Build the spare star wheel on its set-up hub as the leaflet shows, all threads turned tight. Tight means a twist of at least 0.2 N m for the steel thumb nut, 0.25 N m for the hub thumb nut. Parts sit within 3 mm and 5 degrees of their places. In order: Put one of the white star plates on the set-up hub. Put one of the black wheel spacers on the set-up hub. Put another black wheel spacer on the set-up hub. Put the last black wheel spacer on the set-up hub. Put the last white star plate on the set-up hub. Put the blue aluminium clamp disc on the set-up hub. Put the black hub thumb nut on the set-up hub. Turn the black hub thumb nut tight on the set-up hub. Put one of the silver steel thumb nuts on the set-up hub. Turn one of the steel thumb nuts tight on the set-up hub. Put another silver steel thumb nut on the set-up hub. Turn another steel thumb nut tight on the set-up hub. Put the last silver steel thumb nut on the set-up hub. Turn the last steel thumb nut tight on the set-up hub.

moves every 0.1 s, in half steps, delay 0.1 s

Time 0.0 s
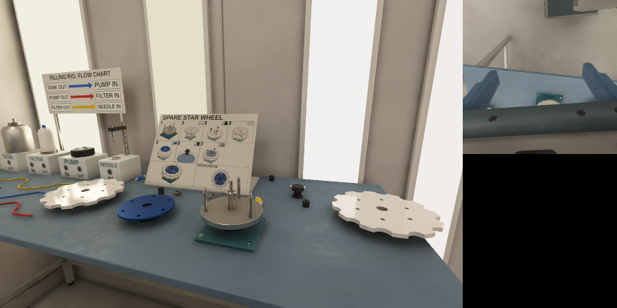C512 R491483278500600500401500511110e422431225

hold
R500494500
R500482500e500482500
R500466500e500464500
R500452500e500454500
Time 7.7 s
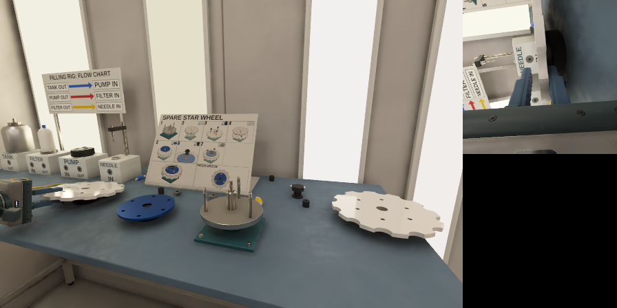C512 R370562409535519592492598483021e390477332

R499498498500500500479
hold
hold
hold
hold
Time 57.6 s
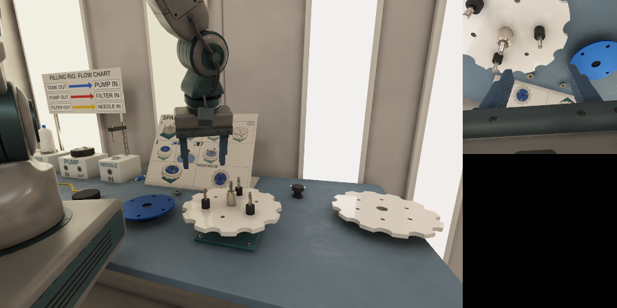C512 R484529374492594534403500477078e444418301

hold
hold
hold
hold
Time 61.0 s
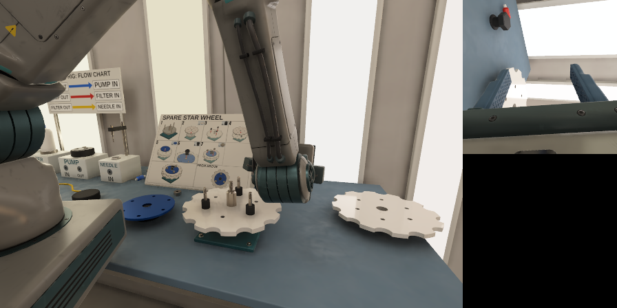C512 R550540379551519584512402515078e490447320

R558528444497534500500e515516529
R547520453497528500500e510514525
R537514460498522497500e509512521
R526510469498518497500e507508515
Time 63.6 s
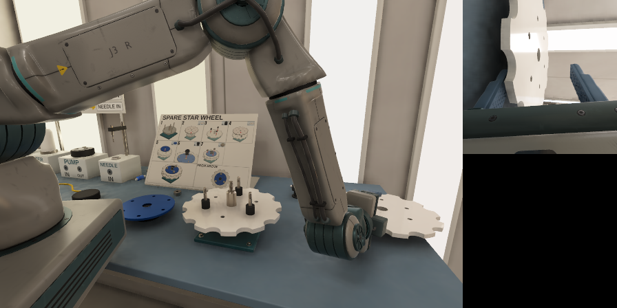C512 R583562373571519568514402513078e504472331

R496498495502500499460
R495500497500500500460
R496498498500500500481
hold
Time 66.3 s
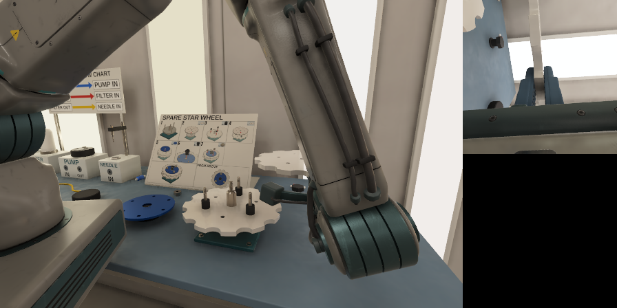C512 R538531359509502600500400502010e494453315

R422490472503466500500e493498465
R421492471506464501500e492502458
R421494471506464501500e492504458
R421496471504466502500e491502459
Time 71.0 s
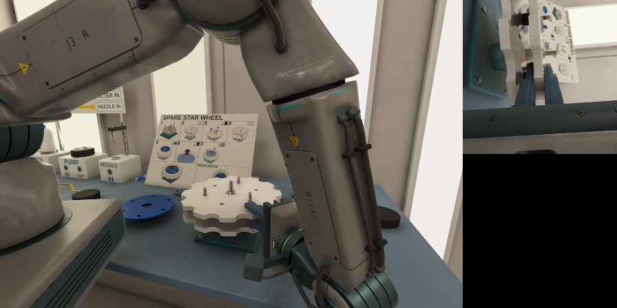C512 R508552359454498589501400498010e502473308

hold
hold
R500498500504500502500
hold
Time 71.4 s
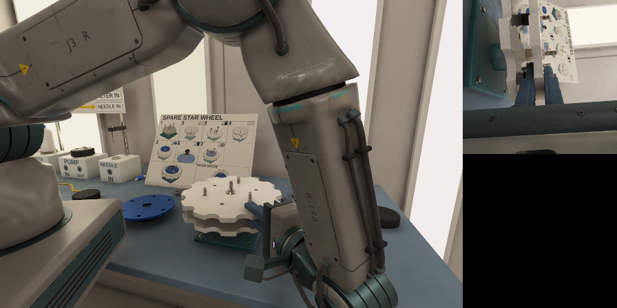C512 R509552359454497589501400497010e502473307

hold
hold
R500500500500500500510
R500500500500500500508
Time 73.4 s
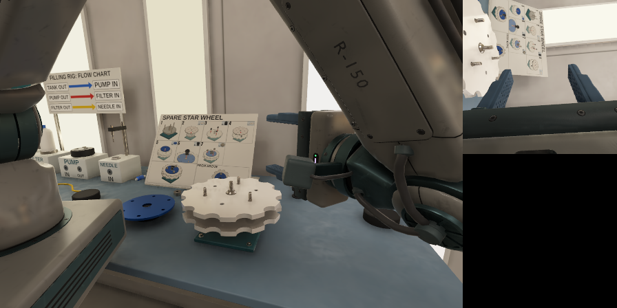C512 R516510343454500589500400500072e482448292

hold
R502500499
hold
hold
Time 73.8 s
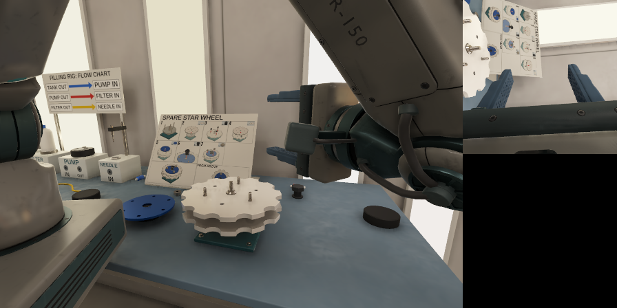C512 R517507343454499589501400499072e481446292

hold
hold
R500502500
hold
hold
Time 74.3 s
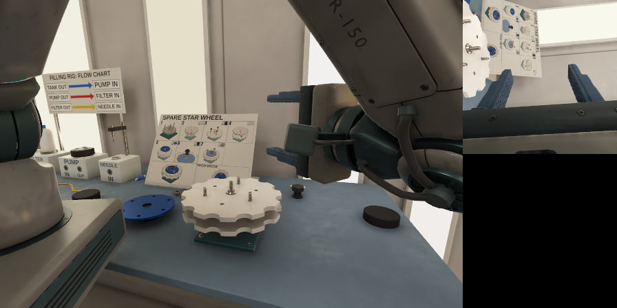C512 R517508343454499589501400499072e481447292

hold
R498500501
R497502505498498501500
R493504511498496504500
R489506519495492507500
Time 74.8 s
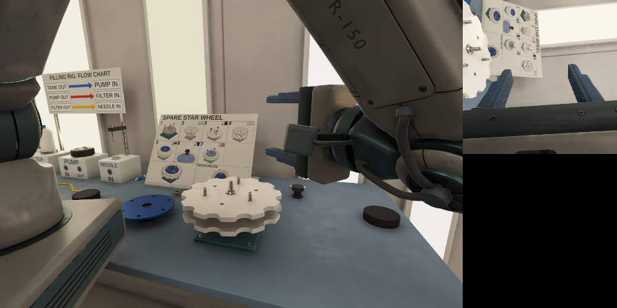C512 R516508344453499588502400500072e482447293

R484508528492486509500
R478512537489482511500
R472516542487480513500
R467518546484476515500
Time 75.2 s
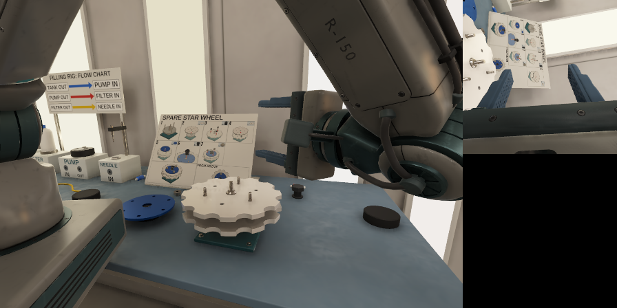C512 R512510351443501582509401508072e485447298

R460518549480472516500
R454520554478470517500
R446524558474466518500
R441526557470464516500e516504559
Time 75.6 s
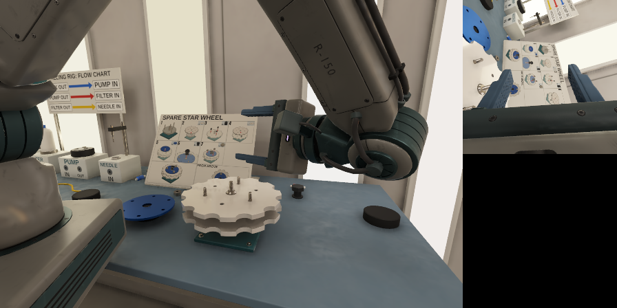C512 R504514361428505569517404524072e487447306

R435526556467460516500e514502563
R428526551464458516500e513502571
R424528549460456514500e509502579
R422528546456454509500e504502586
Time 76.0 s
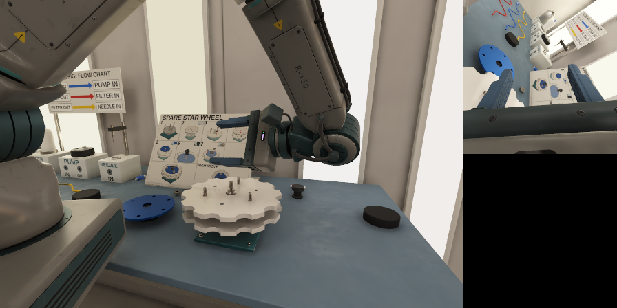C512 R487521373409510539515418556072e491448324

R417528540454452506500e499502590
R415528534453450502500e493502595
R416528526452448497500e487502597
R418526519450446491500e480502597
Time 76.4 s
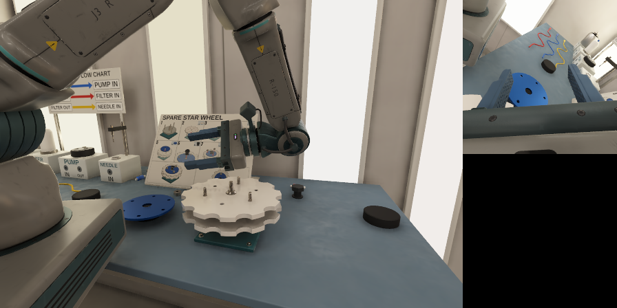C512 R470527381401516499490443582072e490448344

R419526513449446487500e473504598
R422526508451444483500e464504600
R428526503453444476500e457504600
R435524498456442471500e449502596
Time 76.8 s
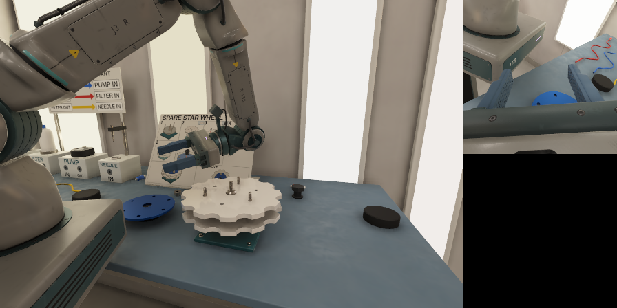C512 R454532382413519454451478584072e483449365

R439522494460442465500e441502593
R444522493465442462500e432502589
R452520494471442457500e426502584
R458520495474442454500e422502579
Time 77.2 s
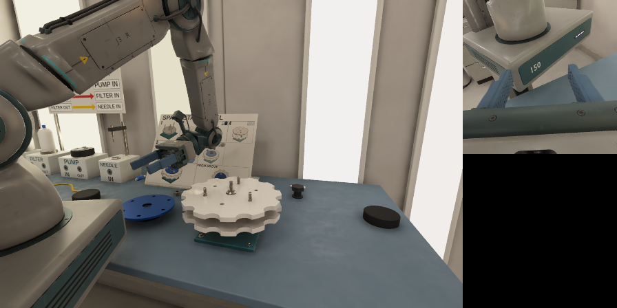C512 R442537381447522418419517557072e469450383

R465518497480444452500e417502573
R467516500487444451500e411502565
R470516504494444451500e406502556
R472514507498444453500e404502550
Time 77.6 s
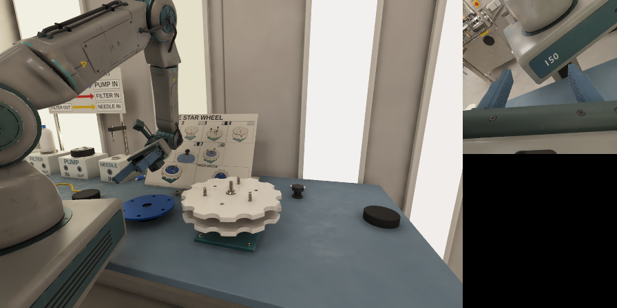C512 R436540381487523404415548523072e456450395

R475512510505446455500e403502541
R476512514509448457500e405500534
R474512515515448460500e406502526
R475512520517450464500
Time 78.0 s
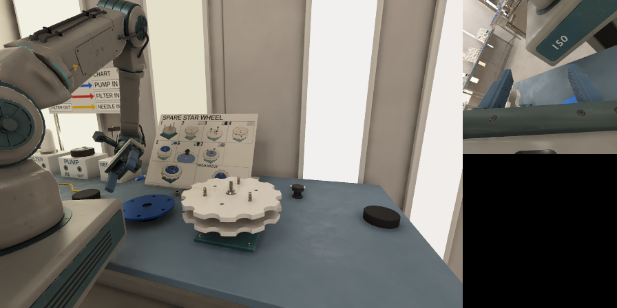C512 R430543383533524409432573495072e435451404

R473510521520452467500
R472508522521456471500
R469508522524458476500
R469508522524460479500
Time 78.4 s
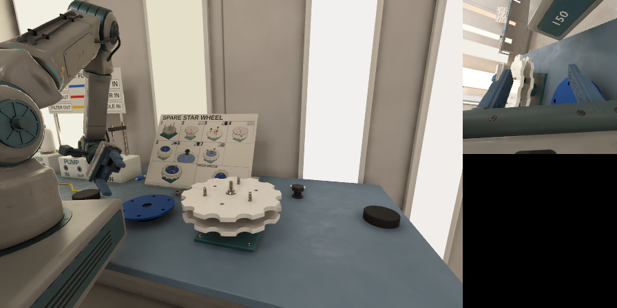C512 R423546388570525433457589488072e411451407

R469508522524462481500e431504496
R468508520523464487500e439504494
R469506519523466490500
R470506516521470491500
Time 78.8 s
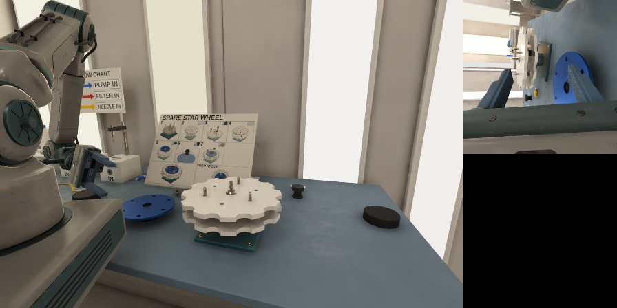C512 R417547392586525455468595493072e400452406

R471506515518474494500
R474504513515478496500
R479504509513482497500
R482504506512484499500
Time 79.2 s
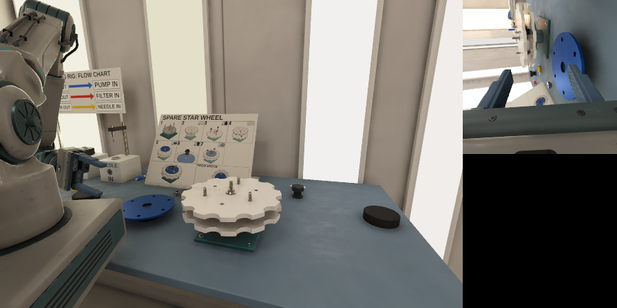C512 R411548395594526477474596501072e388452403

R484502505509488498500
R488500504506492498500
R494500502504496499500
hold
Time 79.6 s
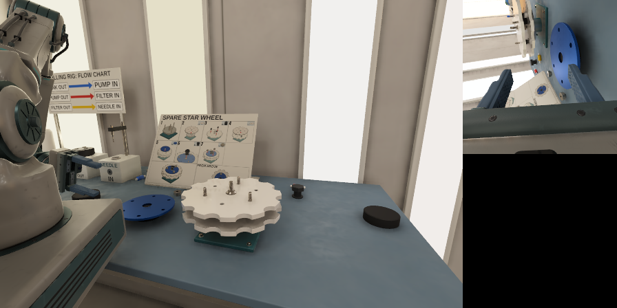C512 R408549396595526484475597504072e384452402

hold
R529528518500498500500
R556556535502498499500
R552568533
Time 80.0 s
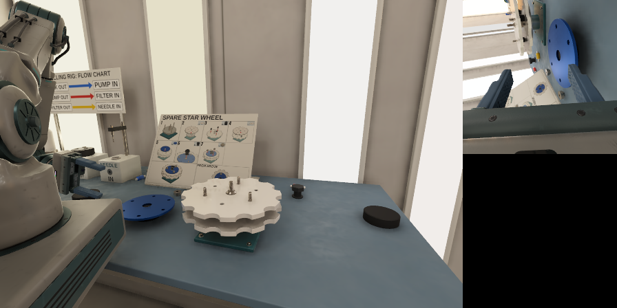C512 R414554400596525485475597505072e386457405

R531562516e508552532
R530542502e512534521
R542520495e518514514
R552506492e523498507
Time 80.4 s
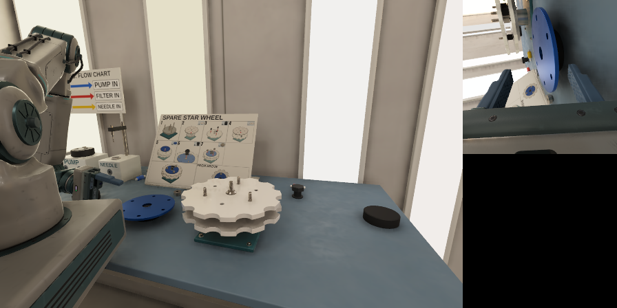C512 R421563402596525485475597505072e388464410

R548502490e524494504
R529500495
hold
hold
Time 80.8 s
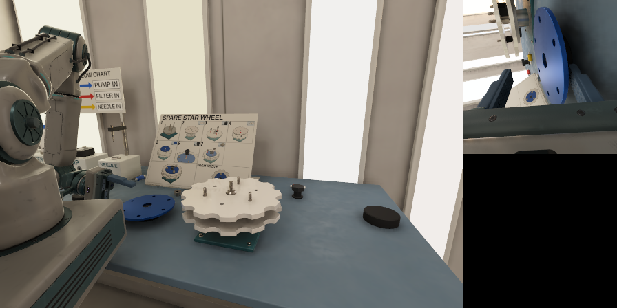C512 R428564401596525485475597505072e391464411

R499500498
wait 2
R496498501500500500474
R491498502500500500460
R491498502500500500460
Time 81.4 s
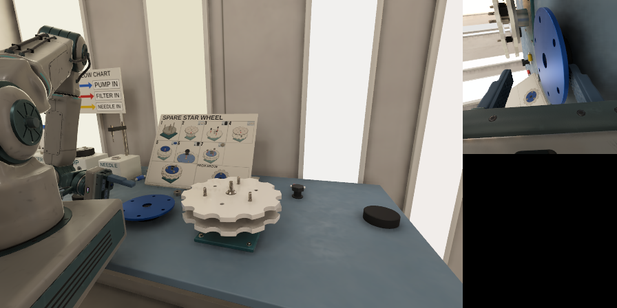C512 R428564400596525485475597505071e391464411

R496498501500500500476
hold
hold
R500500500500500500484
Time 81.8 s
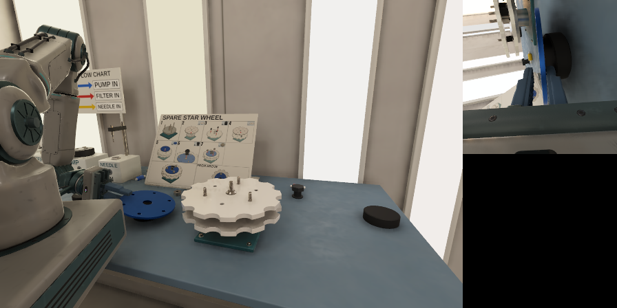C512 R427563401596526485475597505016e390463410

hold
hold
hold
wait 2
R500474500498500484500
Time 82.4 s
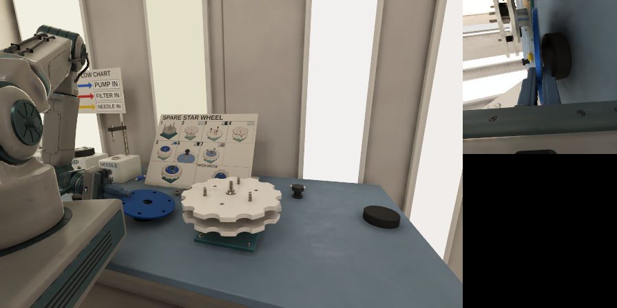C512 R426563401596525485475597505006e390463410

R504448499494500469500
R512436496493502465500
R526438487494506469500
R556440474497512480500e530480499
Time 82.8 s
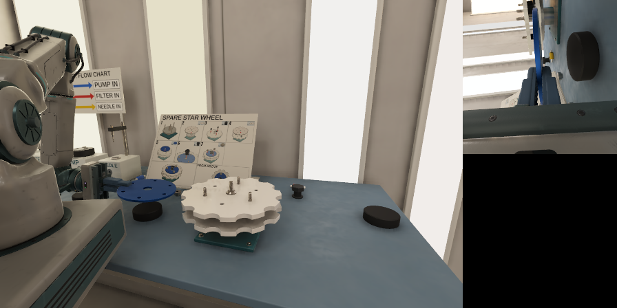C512 R428554400598507484494600501006e387464410

R581444464498518491500
R596446457498522497500
R597448455499522498500
R595448456499520498500
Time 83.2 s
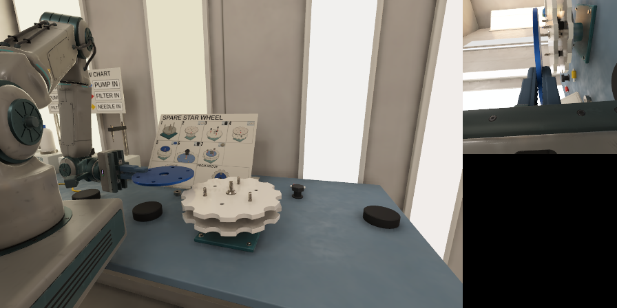C512 R448541391595501469499600500006e400453407

R595448456500520497500e574450475
R595450456500522497500
R589452461499520498500
R554468475499512498500
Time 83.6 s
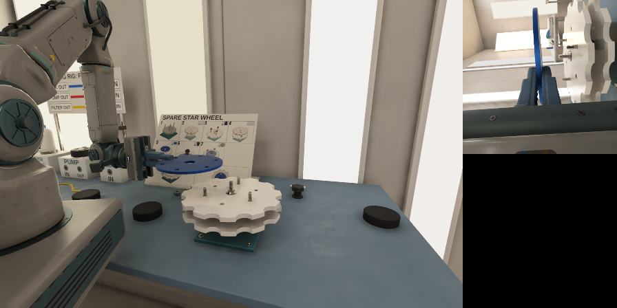C512 R468531382589500455500600500006e415443401

R520488490
hold
hold
hold
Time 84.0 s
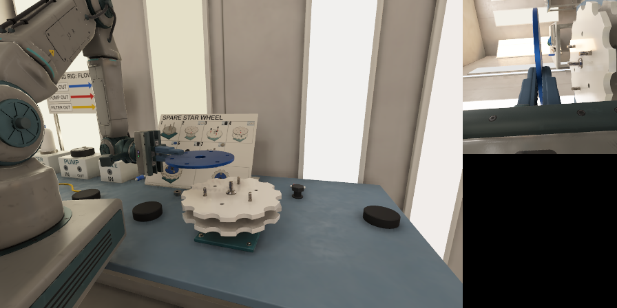C512 R470529381589500454500600500006e417442400

R531520504
R561542510500500497500
R579552509
R572552507500500497500
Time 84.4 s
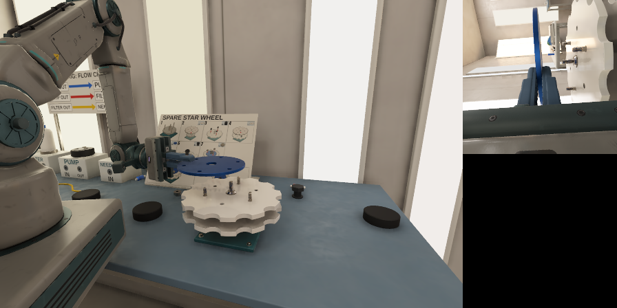C512 R478535382588500453501600501006e420447403

R547546504e537548527
R521540504
R506522501
R500506500
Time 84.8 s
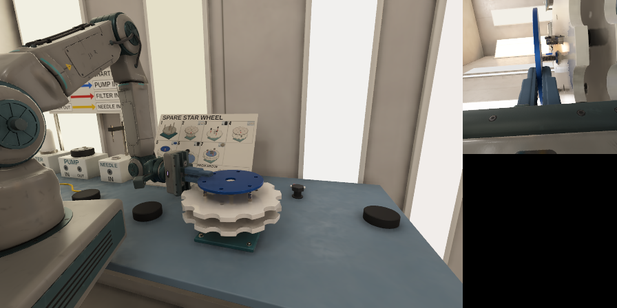C512 R487544383588499453501600501006e427457409

hold
hold
hold
R500500500
R502502499
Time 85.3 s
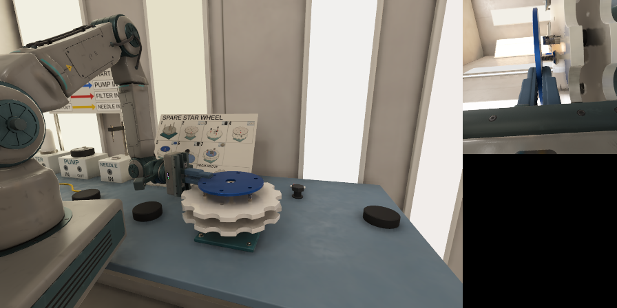C512 R487545383588500453501600501006e427458410

R502504499
R502506499
R500506500
R500506500
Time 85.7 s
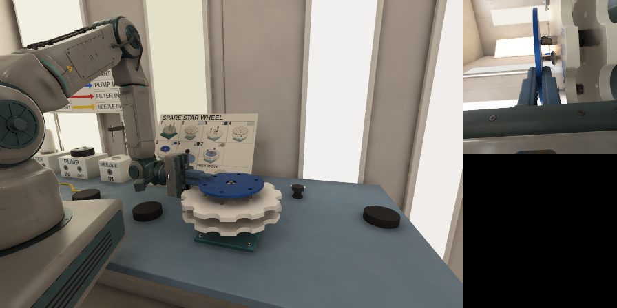C512 R487546383588499453501600501006e428459411

hold
hold
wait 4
R499496498
hold
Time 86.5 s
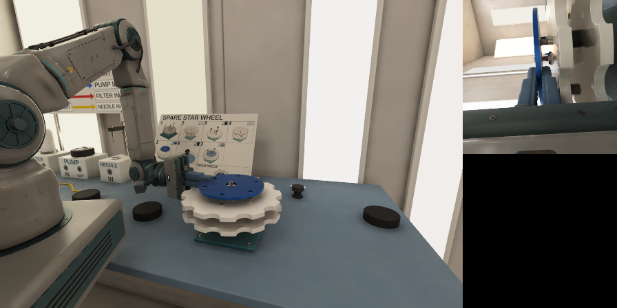C512 R487547383588500453501600501006e428460411

R500498500
hold
R500498500500500500500
R500498500502500503500
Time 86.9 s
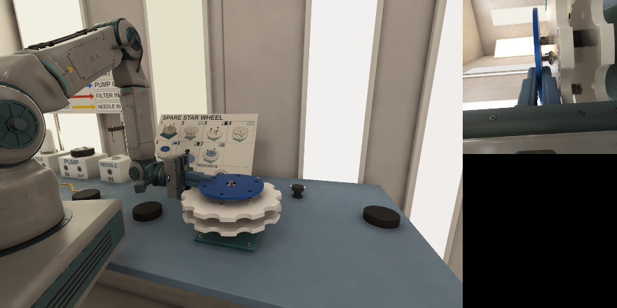C512 R487546383588500453501600501006e428459411

R502500499503500508500
R502500499505500509500
R502500499506500511510
R500498500505500506507
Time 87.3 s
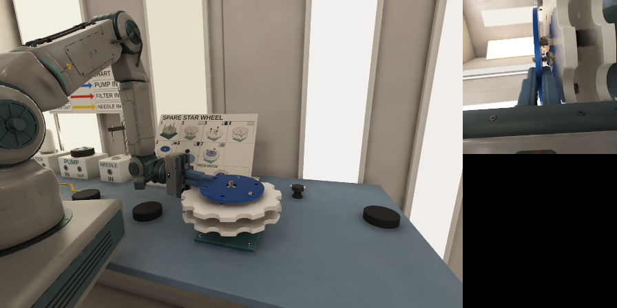C512 R487547383588508454494600505016e429455408

hold
hold
R497500500
R488498504
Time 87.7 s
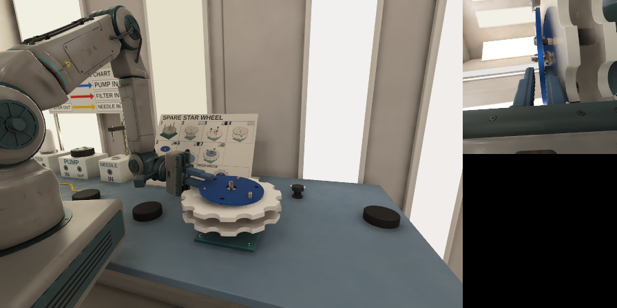C512 R487547383588509454493600506013e429454407

R479496512
R474496515
R471496515
R473496514
